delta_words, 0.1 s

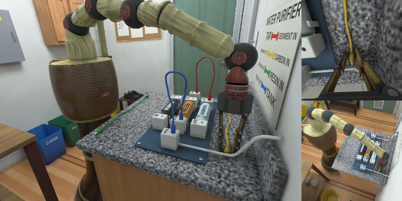R 236 335 422, -5 99 -10, 88 0 -48, 28. Base. Camera 357, -2 36 93, 100 6 0

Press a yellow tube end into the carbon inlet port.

R left 1 down 2 tipaway 0 close 28 B500500500
